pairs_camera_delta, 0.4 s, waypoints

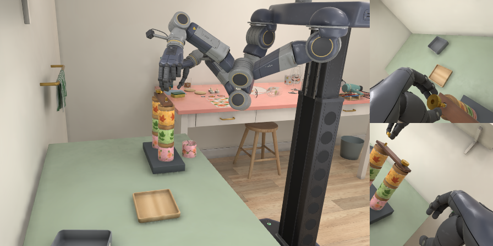R -46 -179 1456, -36 93 2, -67 -24 -70, 40, tips 15 19 124, 24 74 125, 6 74 125, -10 40 66, -22 39 59. L -64 -129 1111, -3 95 32, 20 -31 93, 22, tips 16 -28 124, 24 -65 125, 6 -65 125, -10 -43 56, -22 -42 51. Base. Camera 1344, 3 -95 -32

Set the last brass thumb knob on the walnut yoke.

R: position x=+0 y=+0 z=-1 grip=+1 thumb thumb_x=-1 thumb_y=+0 thumb_z=+0 index index_x=+0 index_y=+0 index_z=+0 middle middle_x=+0 middle_y=+0 middle_z=+0 ring ring_x=+0 ring_y=+0 ring_z=+0 little little_x=+0 little_y=+0 little_z=+0 | L: position x=-1 y=+21 z=+5 rotation rx=+0.0 ry=+0.2 rz=+0.2 grip=-15 thumb thumb_x=+1 thumb_y=-13 thumb_z=-3 index index_x=-1 index_y=+5 index_z=-1 middle middle_x=+0 middle_y=+6 middle_z=-2 ring ring_x=+0 ring_y=+0 ring_z=+0 little little_x=+0 little_y=+0 little_z=+0 | base forward=+0 left=+0 turn_left=+0.0
